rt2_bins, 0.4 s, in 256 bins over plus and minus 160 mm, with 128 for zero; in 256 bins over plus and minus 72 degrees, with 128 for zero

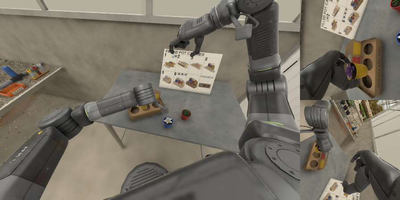R 418 -283 408, 37 -10 -92, 45 89 8, 42, tips 15 7 118, 15 86 119, 6 44 74, -10 40 66, -21 39 59. L 435 -113 159, 33 31 -89, -68 73 1, 35, tips 15 -12 124, 15 -79 125, 6 -45 62, -10 -43 56, -22 -42 51. Base. Head -19 49. Camera 71 -28 595, 62 -21 -76, -32 -95 0

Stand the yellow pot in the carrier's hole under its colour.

0 128 128 128 128 128 128 142 128 128 128 128 128 128 128 128 128 128 128 128 128 128 128 130 68 120 128 128 139 204 128 128 128 128 128 128 128 128 128 128 128 128 128 128 128 128 128 128 128 128
